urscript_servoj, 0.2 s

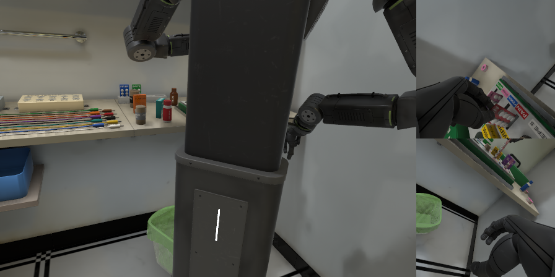R joints -11 42 -55 119 -15 -50 49, 259 -101 768, 0 0 -100, 91 42 0, 38, tips 13 14 104, 20 65 105, 6 65 105, -8 34 55, -18 33 50. L joints 26 45 -45 116 39 -62 1, 471 147 923, 12 13 -98, -67 74 1, 0, tips 13 -34 104, 20 -45 105, 5 -44 105, -8 -35 47, -18 -35 43. Torso joints 816. Base. Camera -613 -113 1107, 89 30 -35, 34 -94 7
servoj([-0.1986, 0.7261, -0.9646, 2.0825, -0.2662, -0.8803, 0.8574]) # right
rq_move(134) # right
set_thumb([0.013, 0.014, 0.104]) # right
set_index([0.020, 0.065, 0.105]) # right
set_middle([0.006, 0.065, 0.105]) # right
set_ring([-0.008, 0.034, 0.055]) # right
set_little([-0.018, 0.033, 0.050]) # right
servoj([0.4505, 0.7912, -0.7913, 2.0244, 0.6859, -1.0850, 0.0168]) # left
rq_move(255) # left
set_thumb([0.013, -0.034, 0.104]) # left
set_index([0.020, -0.045, 0.105]) # left
set_middle([0.005, -0.044, 0.105]) # left
set_ring([-0.008, -0.035, 0.047]) # left
set_little([-0.018, -0.035, 0.043]) # left
set_torso([0.816])
set_base([0.000, 0.000, 0.0000])

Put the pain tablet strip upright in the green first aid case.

rq_move(133) # right
set_middle([0.005, 0.064, 0.105]) # right
servoj([0.4495, 0.7841, -0.7982, 2.0179, 0.6725, -1.0875, 0.0170]) # left
set_thumb([0.014, -0.045, 0.100]) # left
set_index([0.019, -0.040, 0.103]) # left
set_middle([0.005, -0.039, 0.102]) # left
set_base([0.000, 0.000, -0.0001])
